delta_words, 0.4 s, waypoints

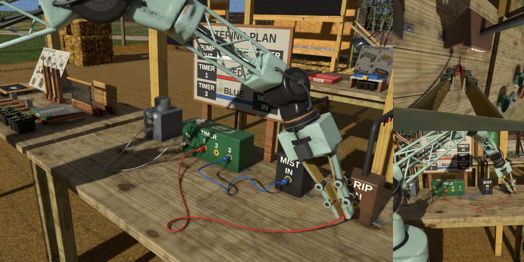R 374 472 731, 45 86 -23, 63 -49 -61, 13. Base. Camera 538, 0 34 94, 100 -1 0

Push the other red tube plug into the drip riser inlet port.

R right 3 away 4 tipright 1 close 13 B500500500
